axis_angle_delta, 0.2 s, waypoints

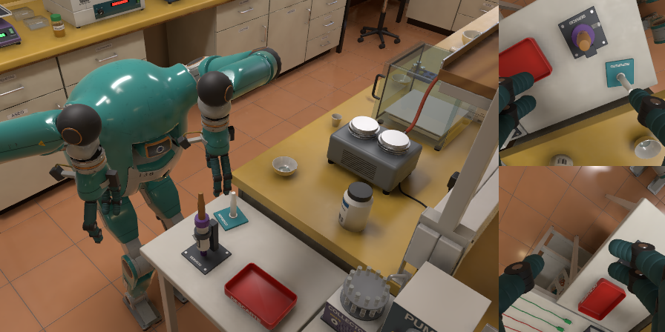R 461 -317 303, 0 1 -100, -66 75 0, 57, tips 0 -43 146, 12 32 147, -12 32 147. L 488 -47 287, -1 0 -100, -91 42 1, 84, tips 0 51 146, 12 -50 147, -12 -50 147. Base. Camera 1100 -540 968, -55 54 -64, 68 73 3

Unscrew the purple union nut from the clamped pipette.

right position: 0.0 0.0 0.0; rotation: -0.02 0.19 -0.98 0.2; gripper: 4.6; thumb: 0.0 1.1 0.0; index: 0.0 -0.4 0.0; middle: 0.0 -0.4 0.0
left position: 0.2 -2.7 -0.1; rotation: -0.02 -0.04 -1.00 14.6; gripper: 9.0; thumb: 0.0 0.2 -0.1; index: 0.0 -0.3 0.0; middle: 0.0 -0.3 0.0
base: 0.0 0.0 0.0
